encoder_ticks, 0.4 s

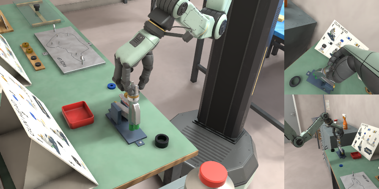R joints -4 22 103 -13 -90 18, 692 9 192, 0 0 -100, 94 -33 0, 22, tips 20 33 149, 31 74 150, 8 75 150, -13 48 80. Torso joints 684. Base. Camera 1302 503 747, -64 -48 -60, -63 77 5
2007,2301,3219,1895,1021,2258,22,20,33,149,31,74,150,8,75,150,-13,48,80,684,0,0,2048

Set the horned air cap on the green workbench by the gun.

2006,2305,3225,1895,1010,2256,5,21,43,146,30,69,148,8,68,148,-13,48,75,684,0,0,2048
